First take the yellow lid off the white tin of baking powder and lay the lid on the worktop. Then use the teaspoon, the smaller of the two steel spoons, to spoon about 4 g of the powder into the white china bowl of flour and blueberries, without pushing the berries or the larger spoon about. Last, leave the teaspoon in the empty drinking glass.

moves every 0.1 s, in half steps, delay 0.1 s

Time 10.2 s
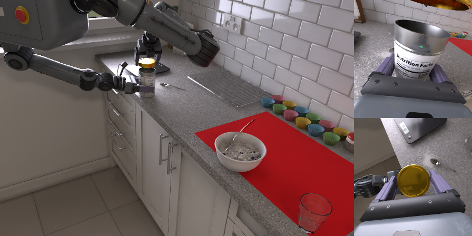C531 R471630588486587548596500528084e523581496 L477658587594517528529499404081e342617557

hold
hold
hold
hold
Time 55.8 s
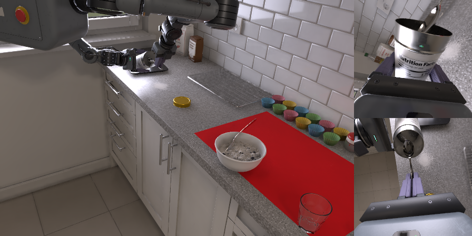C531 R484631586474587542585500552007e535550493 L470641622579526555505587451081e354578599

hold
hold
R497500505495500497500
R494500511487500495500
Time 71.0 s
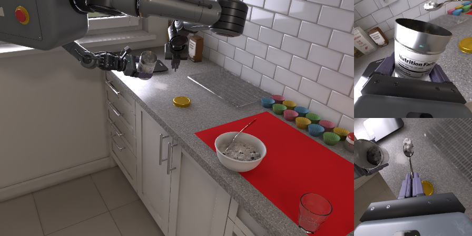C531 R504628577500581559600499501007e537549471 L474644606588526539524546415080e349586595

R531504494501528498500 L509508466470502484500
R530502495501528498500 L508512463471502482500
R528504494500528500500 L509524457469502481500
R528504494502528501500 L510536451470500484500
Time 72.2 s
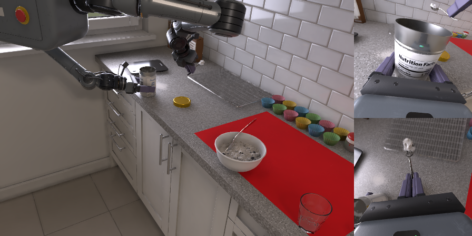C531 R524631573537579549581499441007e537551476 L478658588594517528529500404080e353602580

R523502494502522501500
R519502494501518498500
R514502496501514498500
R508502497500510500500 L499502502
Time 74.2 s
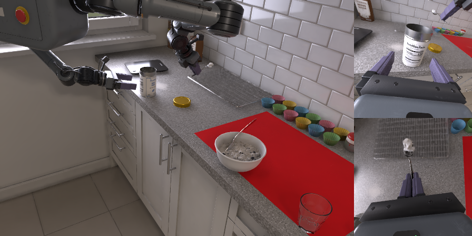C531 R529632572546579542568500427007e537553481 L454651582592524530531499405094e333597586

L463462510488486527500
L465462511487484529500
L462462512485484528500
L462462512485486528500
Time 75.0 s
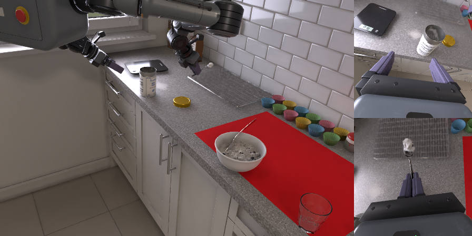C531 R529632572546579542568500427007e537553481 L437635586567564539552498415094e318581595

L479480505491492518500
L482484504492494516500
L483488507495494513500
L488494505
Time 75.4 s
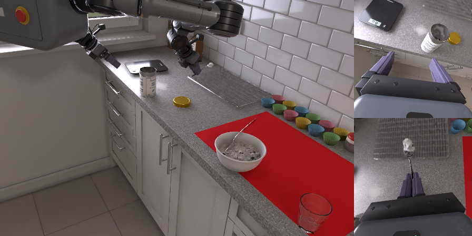C531 R529632572546579542568500427007e537553481 L433630587557573539557499418094e319583594

L497500501498498504500
L500504500
hold
hold
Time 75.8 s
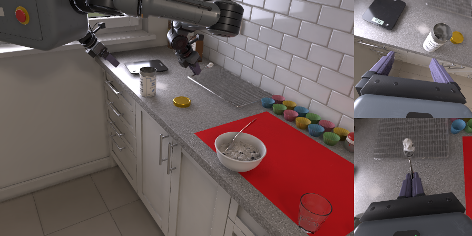C531 R529632572546579542568500427007e536553481 L432630588554574539558500419094e322585594

hold
hold
B498499499
B491495497
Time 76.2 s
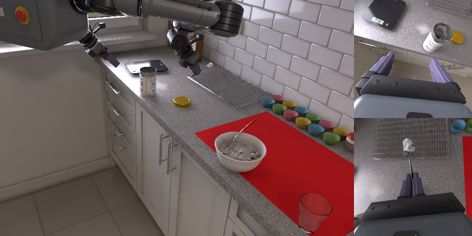C531 R529632572546579542568500427007e537553481 L432630588554574539558500419094e322585594

B482490494
B473486491
B465482488
B458479486
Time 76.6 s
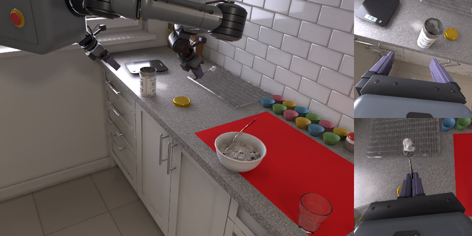C531 R532631559547579541566500425007e537553471 L434630577555574538557500418094e325585587

B453476483
B448473482
B444471481
B442470480
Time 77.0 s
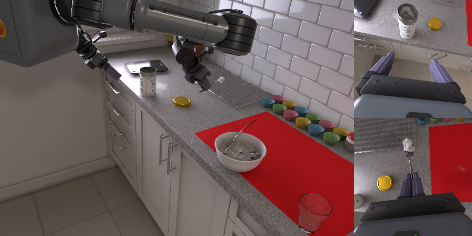C531 R536631527549579538562500422007e537553441 L440630550557574535552500415094e331585567

B441470479
B441470480
B443471481
B447473481
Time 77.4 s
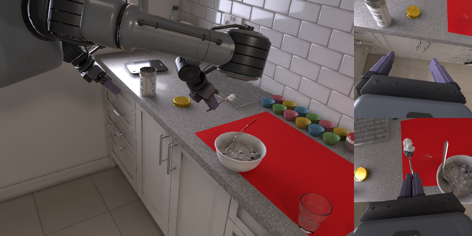C531 R539632488551579535557500418007e535553402 L445630517559574531547500412094e337585542

B451475483
B457478485
B463481487
B471485490
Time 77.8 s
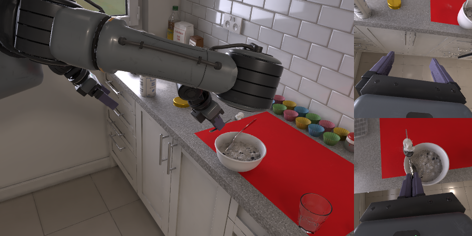C531 R540632457553579532553500415007e531553370 L447630490560574528542500409094e341585520

B479489493
B488494496
hold
hold
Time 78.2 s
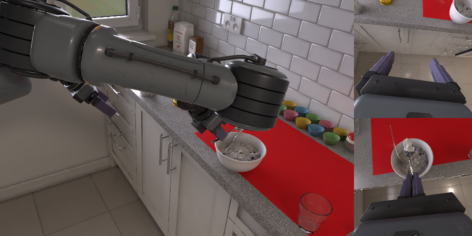C531 R540632445553579531551500414007e528553355 L448630480561574527541500409094e342585510

hold
hold
hold
hold
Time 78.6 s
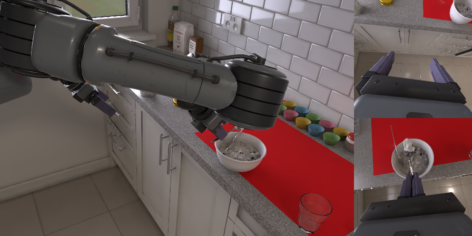C531 R540632446553579531551500414007e528553356 L448630481561574527541500409094e342585510

hold
hold
hold
R501504503503500506500
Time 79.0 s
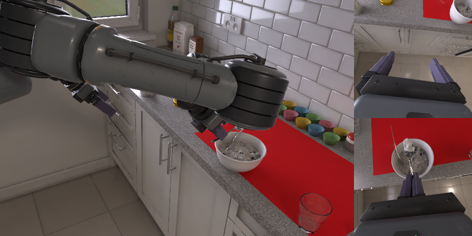C531 R540632446553579531551500414007e528553356 L448630481561574527541500409094e342585510

R503508508507500513500
R504512514512498520500
R506514519516498525500
R506514519517498527500
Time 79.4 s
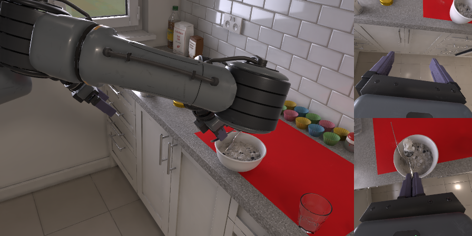C531 R541634448542583538551514415007e528552351 L448630481561574527541500409094e342585510

R506514519518498530500
R506514514519500533500
R503512511519502533500
R502508505520504531500
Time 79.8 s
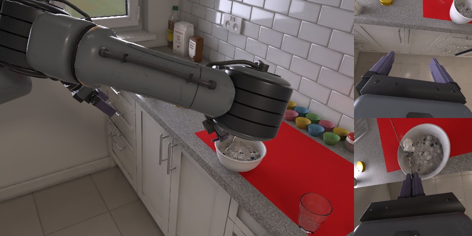C531 R542637452524584548546534418007e527552348 L448630481561574527541500409094e342585510

R502506501520504531500
R502506501518504530500
R502506501518506530500
R501504503518506530500
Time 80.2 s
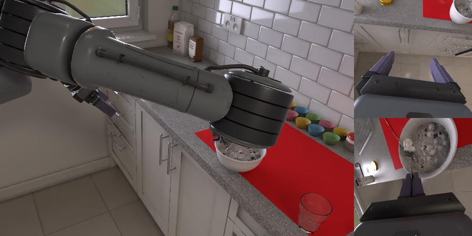C531 R542639452506580559533555423007e526552343 L448630481561574527541500409094e342585510

R502502501518506530500
R504500502518508530500
R504498502516512529500
R504496502516512529500
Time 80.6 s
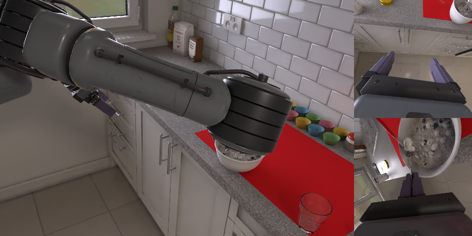C531 R542639453492571570513570430007e525553341 L448630481561574527541500409094e342585510

R504494502516512529500
R505496503516512529500
R505496503516514529500
R505494503516516529500
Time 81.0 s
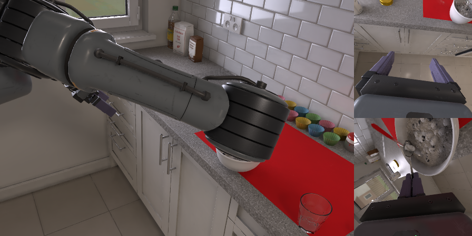C531 R543638453484560579490578439007e524555340 L448630481561574527541500409094e342585510

R505492503515516528500
R504490505515518528500
R506488506515520528500
R507490504513518527500
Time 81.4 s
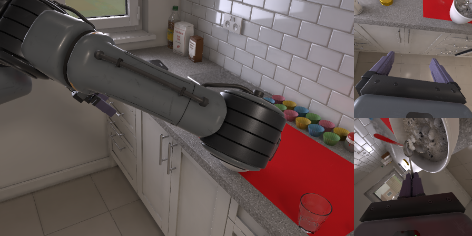C531 R544636454484546587465580451007e523558339 L448630481561574527541500409094e342585510

R507490504513518527500e498506499
R507490504512518524500
R505492503511516522500
R504496502509512516500
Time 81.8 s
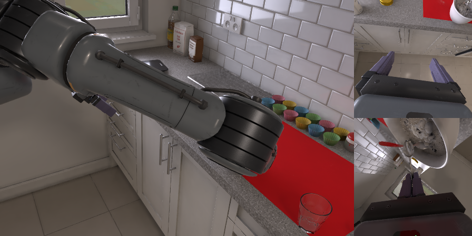C531 R546634455488536593444574464007e522560338 L448630481561574527541500409094e342585510

R504496502506508510500
R502498501502504505500
hold
hold
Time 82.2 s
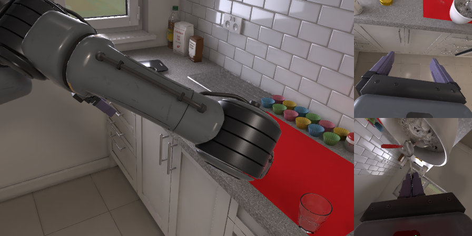C531 R546633455490531594436571470007e522561338 L448630481561574527541500409094e342585510

hold
hold
hold
hold
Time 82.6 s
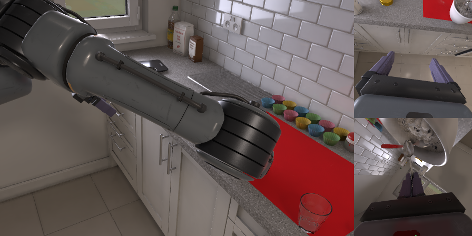C531 R546633455490532594437571470007e522561338 L448630481561574527541500409094e342585510

hold
hold
hold
hold
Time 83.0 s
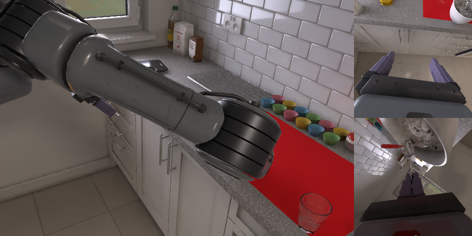C531 R546633455490532594437571470007e522561338 L448630481561574527541500409094e342585510

hold
hold
hold
hold
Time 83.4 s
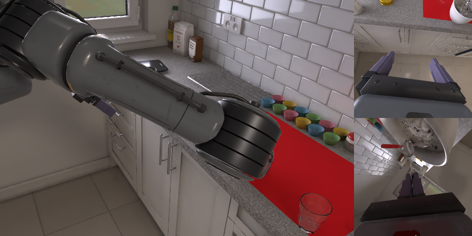C531 R546633455490532594437571470007e522561338 L448630481561574527541500409094e342585510

hold
hold
hold
hold
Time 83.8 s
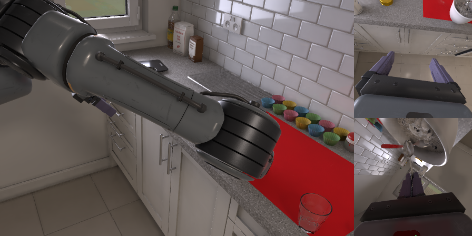C531 R546633455490532594437571470007e522561338 L448630481561574527541500409094e342585510

hold
hold
hold
hold
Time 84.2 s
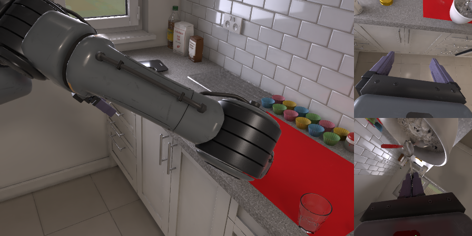C531 R546633455490532594437571470007e522561338 L448630481561574527541500409094e342585510

hold
hold
hold
hold
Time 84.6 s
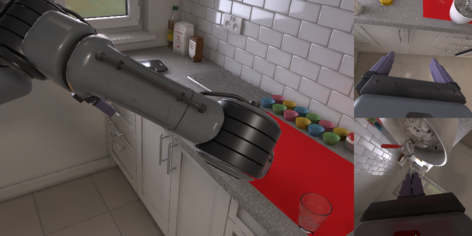C531 R546633455490532594437571470007e522561338 L448630481561574527541500409094e342585510

hold
hold
hold
hold
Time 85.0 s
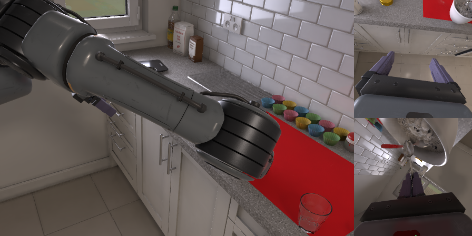C531 R546633455490532594437571470007e522561338 L448630481561574527541500409094e342585510

hold
hold
hold
hold
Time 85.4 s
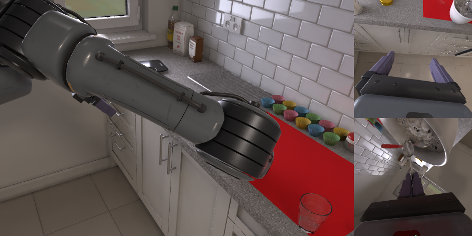C531 R546633455490532594437571470007e522561338 L448630481561574527541500409094e342585510

hold
hold
hold
hold
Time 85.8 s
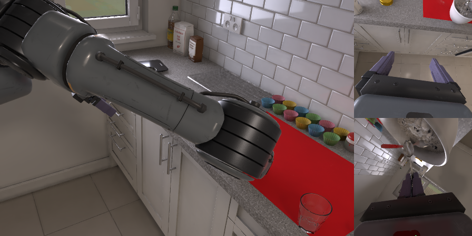C531 R546633455490532594437571470007e522561338 L448630481561574527541500409094e342585510

hold
hold
hold
hold
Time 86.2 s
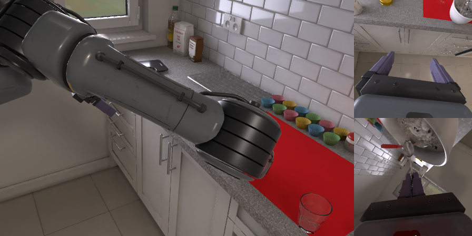C531 R546633455490532594437571470007e522561338 L448630481561574527541500409094e342585510

R501482503496502503500
R503462508488504505500
R505442512483504507500
R507430513477506508500
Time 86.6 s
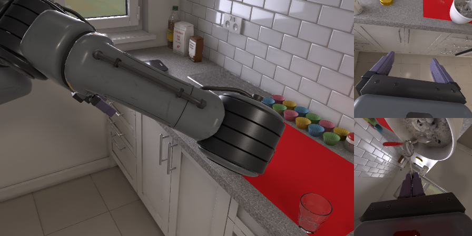C531 R547625457491538592433567466007e522556335 L448630481561574527541500409094e342585510

R515432501471508512500
R526440484468508513500
R540464458468508513500
R552490435471508512500
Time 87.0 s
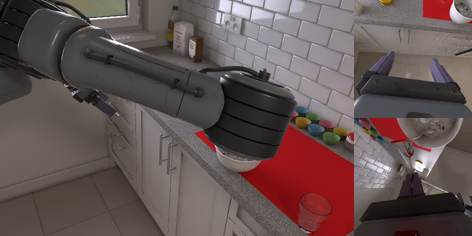C531 R553613453493557582426551457007e523548333 L448630481561574527541500409094e342585510

R560506425471508512500
R563512420471508512500
R563514420471508512500
R564516418471508512500
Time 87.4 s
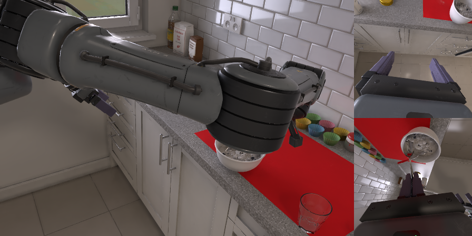C531 R565615438492571570420537453007e523546332 L448630481561574527541500409094e342585510

R563514420471508512500
R563514420471508512500
R564516418469508511500
R560516421469508511500e524492578
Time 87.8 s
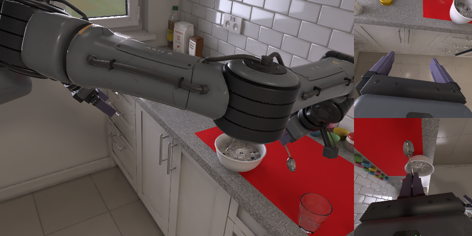C531 R580618417489585551413517453007e526546343 L448630481561574527541500409094e342585510

R550514431475506509500e523486585
R543510444480504508500e518482595
R532510456483504507500e515486605
R525504470486504504500e506490596
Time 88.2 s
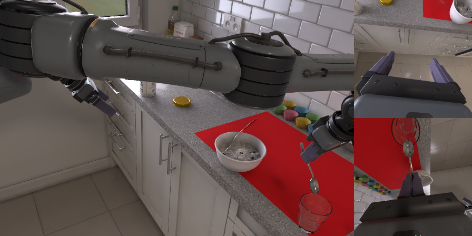C531 R589620405484591539411504455007e530544357 L447630481561574527541500409094e342585510

R518504478490502502500
R514500487494500499500
R507498495
hold
